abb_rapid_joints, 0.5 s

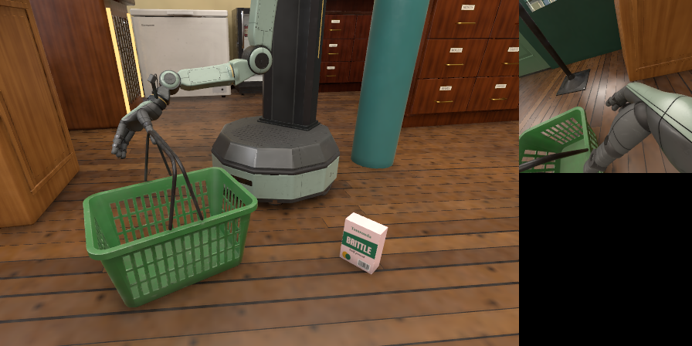R joints 33 1 85 30 -46 34, 595 -173 327, 52 55 -65, 52 -81 -27, 115, tips 19 -13 148, 27 125 149, 5 126 150, -16 126 145. Torso joints 251. Camera 1101 649 656, -75 -50 -44, -56 83 0
MoveAbsJ [32.8,0.6,84.9,29.7,-46.4,34.0], vmax, fine, tool0;
g_MoveTo 115.2;
Set_thumb [19.4,-12.9,147.5];
Set_index [27.3,125.2,149.1];
Set_middle [5.1,125.7,149.9];
Set_ring [-16.2,126.2,145.4];
Set_torso [251.3];

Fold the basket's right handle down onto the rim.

MoveAbsJ [30.3,1.5,77.8,26.7,-37.2,41.0], vmax, fine, tool0;
Set_thumb [19.3,-12.8,147.6];
Set_index [27.3,125.1,149.1];
Set_ring [-16.3,126.1,145.5];
